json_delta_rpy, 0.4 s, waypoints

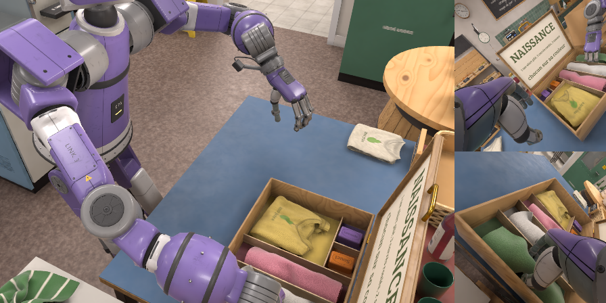R 576 -251 846, 14 -21 -97, -15 96 -23, 27, tips 15 27 124, 21 71 125, 4 68 124, -13 71 122. L 448 189 1048, 13 -4 -99, -94 30 -14, 52, tips 15 -13 125, 21 -80 125, 4 -81 125, -12 -81 122. Base. Camera 690 -645 1699, -34 67 -66, 89 45 0

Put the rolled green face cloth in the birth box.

{"right": {"position": {"x": -0.4, "y": 5.5, "z": 4.2}, "rotation": {"roll": 0.4, "pitch": 0.2, "yaw": 0.5}, "grip": 0.56, "thumb": {"thumb_x": 1.2, "thumb_y": -11.3, "thumb_z": 1.3}, "index": {"index_x": 0.0, "index_y": 3.1, "index_z": 0.0}, "middle": {"middle_x": -0.8, "middle_y": 27.2, "middle_z": 2.2}, "ring": {"ring_x": 0.0, "ring_y": 2.4, "ring_z": 0.0}}, "left": {"position": {"x": 0.3, "y": 0.9, "z": 0.0}, "rotation": {"roll": -0.1, "pitch": 0.2, "yaw": 0.5}, "thumb": {"thumb_x": 0.0, "thumb_y": 1.2, "thumb_z": 0.0}, "index": {"index_x": 0.1, "index_y": -0.8, "index_z": 0.0}, "middle": {"middle_x": 0.0, "middle_y": -0.7, "middle_z": 0.0}, "ring": {"ring_x": 0.0, "ring_y": 0.1, "ring_z": 0.0}}, "base": {"forward": 0.2, "left": -0.5, "turn_left": 0.0}}
